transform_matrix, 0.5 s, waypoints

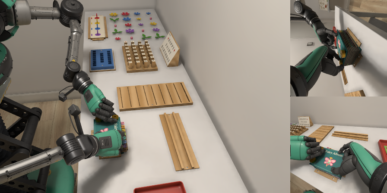R 459 -189 60, -8 67 -74, 99 12 0, 38, tips 18 10 125, 16 83 125, 6 44 72, -10 41 65, -22 39 58. L 478 -84 59, 77 -4 -64, -3 100 -9, 7, tips 18 -32 124, 17 -64 126, 7 -45 63, -10 -43 56, -22 -41 51. Base. Camera 502 -804 719, 10 78 -62, 99 -11 2
right matrix: -0.090 0.993 -0.078 0.459 0.732 0.119 0.671 -0.189 0.675 0.003 -0.738 0.060; gripper: 0.038; thumb: 0.018 0.010 0.125; index: 0.016 0.083 0.125; middle: 0.006 0.044 0.072; ring: -0.010 0.041 0.065; little: -0.022 0.039 0.058
left matrix: -0.643 -0.031 0.766 0.478 -0.090 0.995 -0.035 -0.084 -0.761 -0.091 -0.642 0.059; gripper: 0.007; thumb: 0.018 -0.032 0.124; index: 0.017 -0.064 0.126; middle: 0.007 -0.045 0.063; ring: -0.010 -0.043 0.056; little: -0.022 -0.041 0.051
base: 0.000 0.000 0.000

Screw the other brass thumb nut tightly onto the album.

right matrix: -0.076 0.994 -0.073 0.459 0.735 0.105 0.669 -0.189 0.673 -0.003 -0.739 0.056; thumb: 0.016 0.012 0.124; index: 0.015 0.084 0.125; little: -0.021 0.039 0.057
left matrix: -0.651 0.097 0.752 0.478 -0.008 0.991 -0.134 -0.086 -0.759 -0.093 -0.645 0.057; gripper: 0.000; thumb: 0.017 -0.035 0.123; index: 0.018 -0.058 0.124; ring: -0.010 -0.044 0.056; little: -0.021 -0.041 0.051
